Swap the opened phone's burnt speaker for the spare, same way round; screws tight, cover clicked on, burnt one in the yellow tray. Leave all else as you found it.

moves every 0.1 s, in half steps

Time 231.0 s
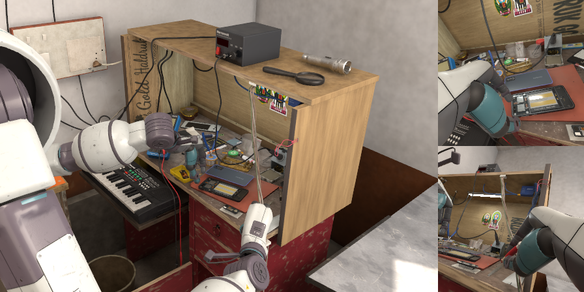C528 R530690498508550586536418545000t521543653i524570655m509556579e466663343 L488690552526597498472506404020t521470653i523413654m509446592e355669527

L549502440500548519500
L549502440502548518500e545476533
L534502454502536513500
L515502479
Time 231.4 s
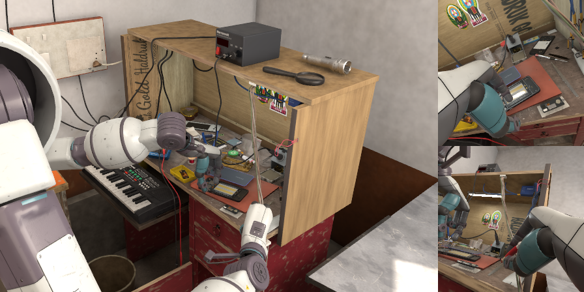C528 R530690498508550586536418545000t521543653i524570655m509556579e465663343 L497691539510599494440501420020t521470653i523413654m509446592e364665533

hold
hold
hold
hold
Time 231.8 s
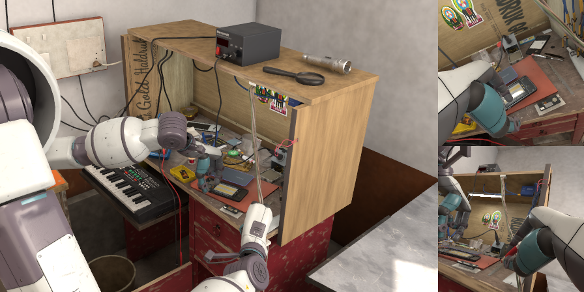C528 R530690498508550586536418545000t521543653i524570655m509556579e466663343 L497691538510599493439500421020t521470653i523413654m509446592e364664533

Lt500503501i499497501
Lt500513503i499485503
Lt500527502i499470501
Lt501531500i500467498
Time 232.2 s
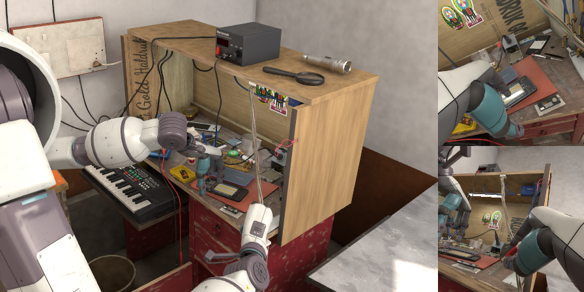C528 R530690498508550586536418545000t521543653i524570655m509556579e466663343 L497691538510599493439500421043t521484656i522396657m509446593e364664533

Lt500530496i500474495
Li500487497
hold
hold
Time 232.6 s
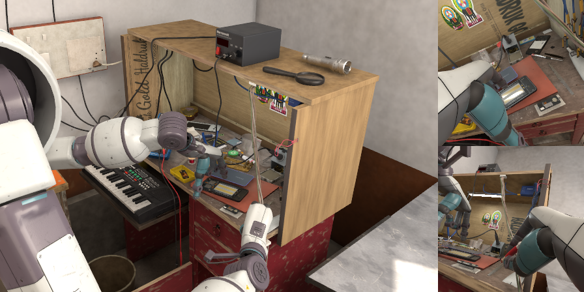C528 R530690498508550586536418545000t521543653i524570655m509556579e466663343 L497691538510599493439500421085t521514652i521371653m509446593e364664533

hold
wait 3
L507506496t500493502i500508502
L513510491t500489502i500511502
L516514487t501487501i500513501
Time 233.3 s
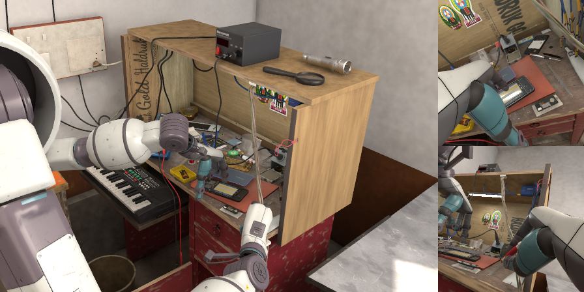C528 R530690498508550586536418545000t521543653i524570655m509556579e466663343 L499692537510599493439500421076t521508653i521378655m509446593e365665532

L515514490t500488500i500511500
L512514490t500490500i500510500
L514512489t500490500i500510500
L514514489t500491499i500510494
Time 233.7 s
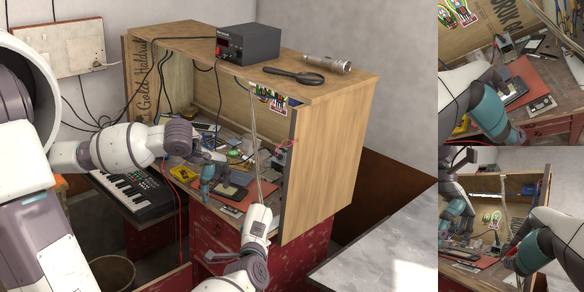C528 R530690498508550586536418545000t521543653i524570655m509556579e466663343 L502694535510599493439500421054t521494653i522393655m509446593e367666530

L514516489t500490493i501510488
L512514490t502489485i503509484
L514512489t503490483i503508487
L515514490t502494487i502509493
